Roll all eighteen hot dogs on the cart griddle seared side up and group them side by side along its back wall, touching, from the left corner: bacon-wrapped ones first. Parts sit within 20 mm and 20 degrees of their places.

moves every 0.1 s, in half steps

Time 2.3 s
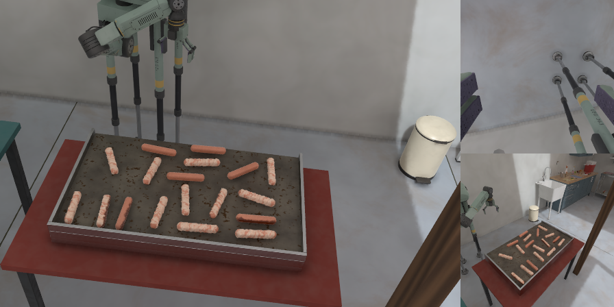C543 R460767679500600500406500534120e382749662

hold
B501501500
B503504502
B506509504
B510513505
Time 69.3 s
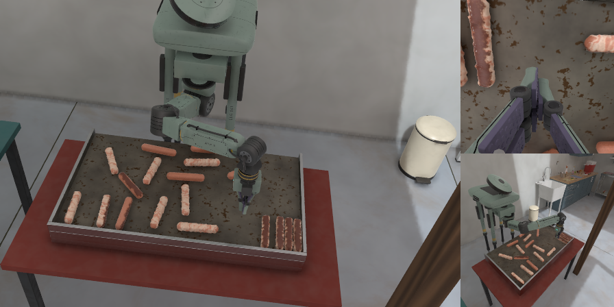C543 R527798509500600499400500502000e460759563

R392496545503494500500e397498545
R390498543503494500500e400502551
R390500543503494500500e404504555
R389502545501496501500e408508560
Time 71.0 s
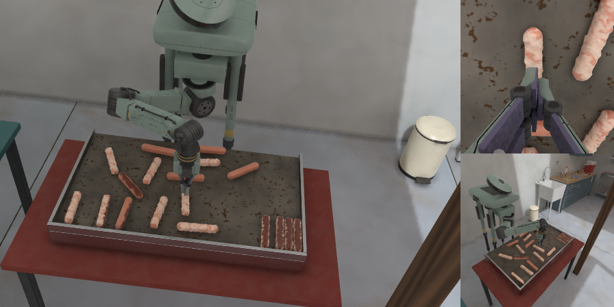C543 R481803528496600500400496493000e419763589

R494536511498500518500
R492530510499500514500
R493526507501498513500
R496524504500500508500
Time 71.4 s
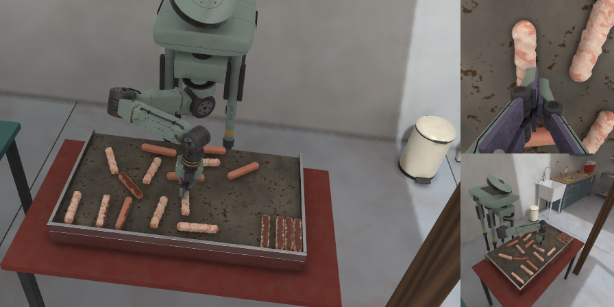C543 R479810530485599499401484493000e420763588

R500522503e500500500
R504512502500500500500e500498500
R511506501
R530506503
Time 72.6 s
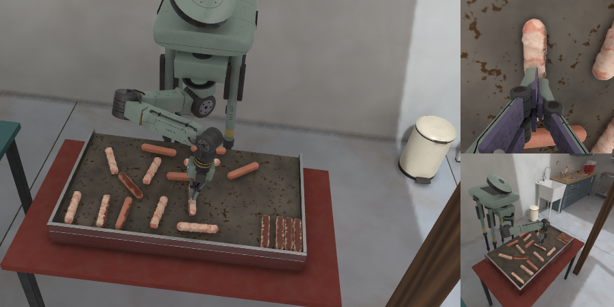C543 R487811531483599499402483493000e424761585

R486514499
R503512500
R511506501
R530506503
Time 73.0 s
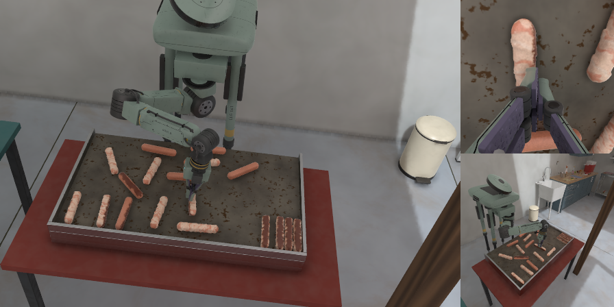C543 R485812531483599499402483493000e423762585

R549508504
R554510502
R548510502
R528500501
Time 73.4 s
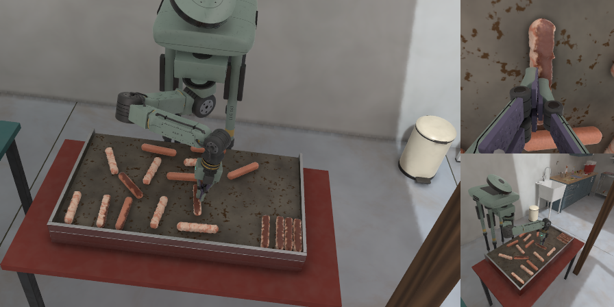C543 R495812532483598499402483493000e429761580

R510486502500500497540e507486502
R494476503501500489540e485496516
R484476504501500480540
R481478503502500476540
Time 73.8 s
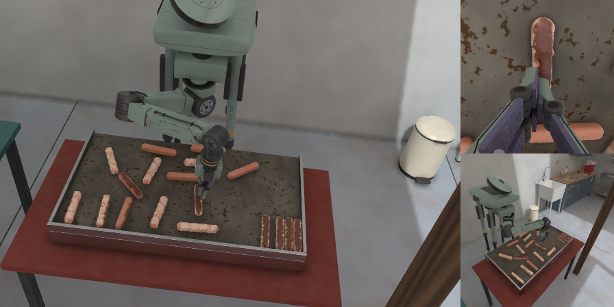C543 R495809532490599499401490493000e427761582

R484480504501500477540
R491488502501500486540
R496496501500500494540
hold
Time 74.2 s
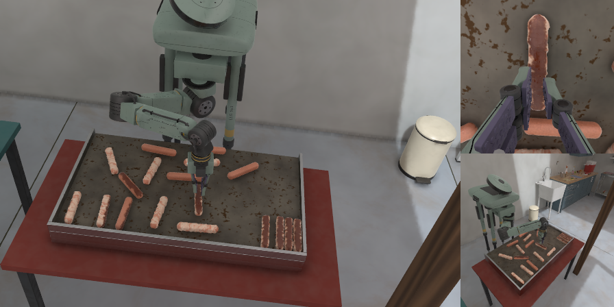C543 R493806533501600500400500493018e422765585

hold
hold
hold
hold
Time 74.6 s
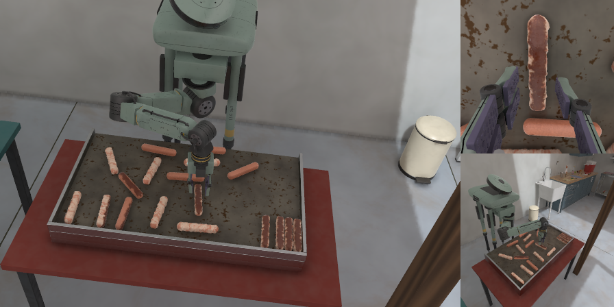C543 R493806533500600500400500493042e422765585

R499516496
R500534492500498500500
R500544492
R500544497500498500484e496514498
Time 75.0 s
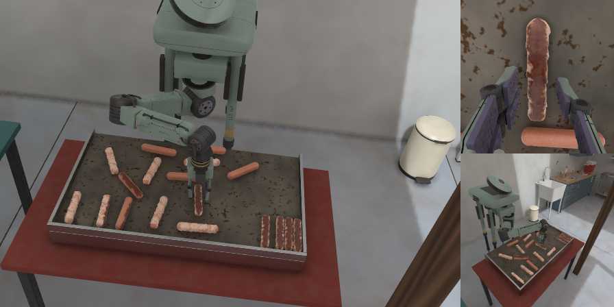C543 R493811531500600500400500492042e421768584

R500536500e496508501
R500524500e497508500
R500512500e499508499
hold
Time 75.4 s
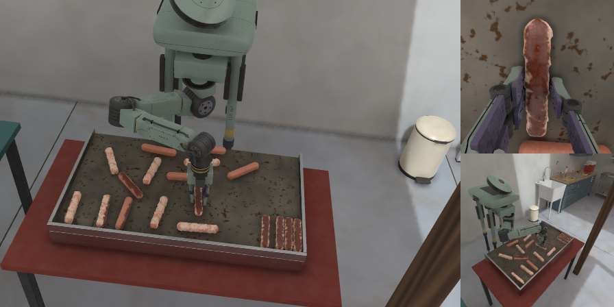C543 R493817531500600500400500492028e421769584

hold
hold
hold
R500472500
R501442499
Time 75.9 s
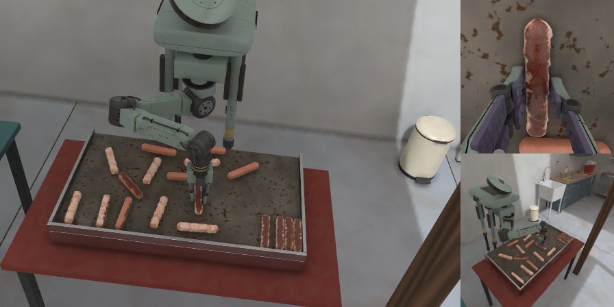C543 R493814531500600500400500492028e421769584

R513436494500502500500
R526448487500504500500
R546468474500506500500e547470468
R567478463500508500500
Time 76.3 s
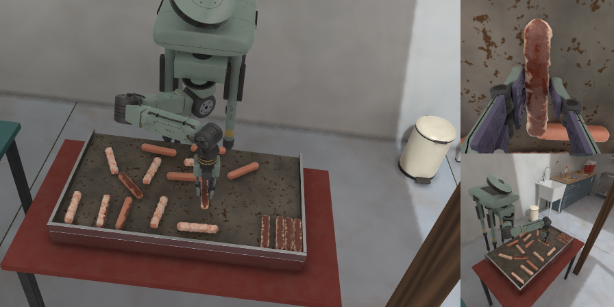C543 R500804528500600500400500495028e427763581

R586488454500510500500
R596494448500510500500
R599498445500508500500e595490443
R597500446499508501500
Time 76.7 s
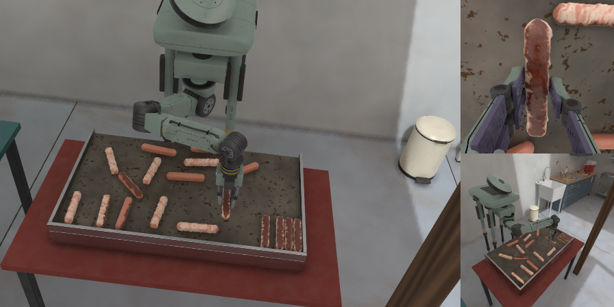C543 R519803517500600501400500501028e444761569

R591506452497508500500
R578512458497508500500
R560518467499508499500
R539520478499506499500
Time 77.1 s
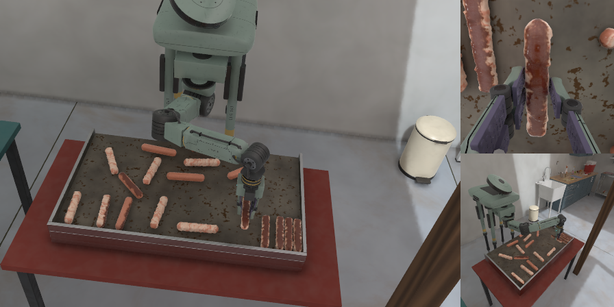C543 R534805509500600501400500507028e461762561

R517516489e514502495
R504506496
hold
hold
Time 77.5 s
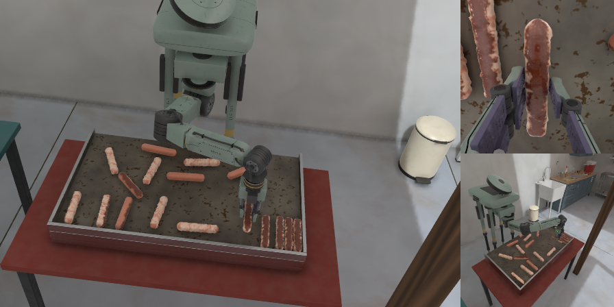C543 R535807508500600500400500508028e463762561

R515510475
R528522453
R529542457
R516550480
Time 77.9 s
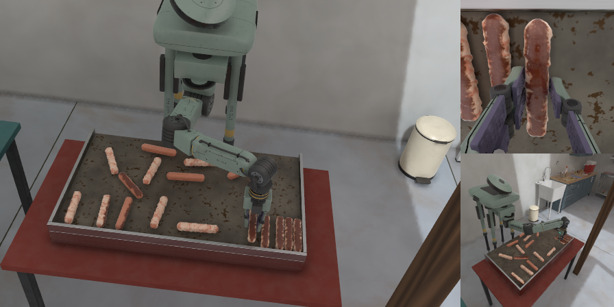C543 R540812501500600501400500508028e470766558

R515540492
R520522498
R521508500
R516504499500500500512e513498499
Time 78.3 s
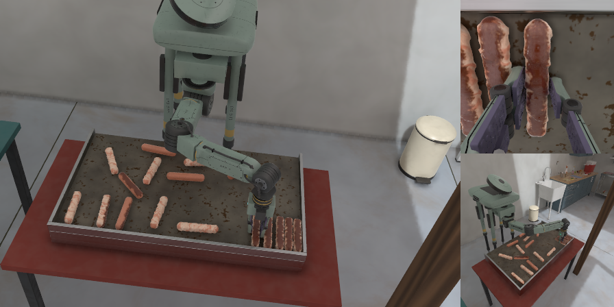C543 R543817501500600500400500508028e473769556

R507502499e507494502
hold
hold
hold
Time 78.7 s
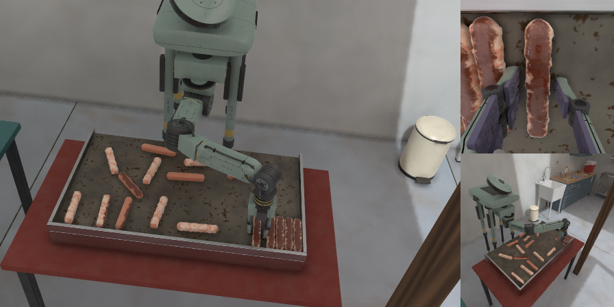C543 R544817501500600500400500508040e474768556

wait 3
R497500500
R496494501499502501500
R496470501
R497442500500502500460
